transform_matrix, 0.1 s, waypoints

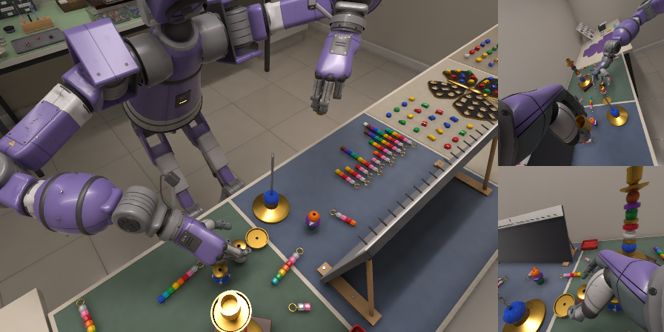R 513 -149 77, 2 71 -71, 100 -2 0, 39, tips 15 10 124, 15 84 125, 6 43 74, -10 40 66. L 471 129 286, 0 0 -100, -51 86 0, 22, tips 15 -28 124, 24 -64 125, 6 -64 125, -11 -43 56. Base. Camera 797 -315 666, -54 40 -74, 62 78 -3
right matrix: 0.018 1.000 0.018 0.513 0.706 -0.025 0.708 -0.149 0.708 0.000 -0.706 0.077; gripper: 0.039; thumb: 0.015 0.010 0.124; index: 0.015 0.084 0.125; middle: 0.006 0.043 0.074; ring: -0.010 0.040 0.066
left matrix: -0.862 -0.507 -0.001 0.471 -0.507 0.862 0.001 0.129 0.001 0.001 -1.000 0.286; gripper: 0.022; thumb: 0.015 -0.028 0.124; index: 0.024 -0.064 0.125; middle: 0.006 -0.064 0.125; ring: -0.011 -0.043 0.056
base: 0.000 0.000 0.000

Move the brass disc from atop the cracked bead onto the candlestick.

right matrix: 0.057 0.997 0.055 0.524 0.705 -0.079 0.705 -0.218 0.707 -0.001 -0.707 0.069; thumb: 0.014 0.010 0.124; middle: 0.006 0.044 0.074; ring: -0.010 0.040 0.065
left matrix: -0.856 -0.516 0.000 0.471 -0.516 0.856 -0.005 0.128 0.003 -0.005 -1.000 0.286; gripper: 0.007; thumb: 0.017 -0.038 0.121; index: 0.023 -0.060 0.124; middle: 0.006 -0.060 0.124
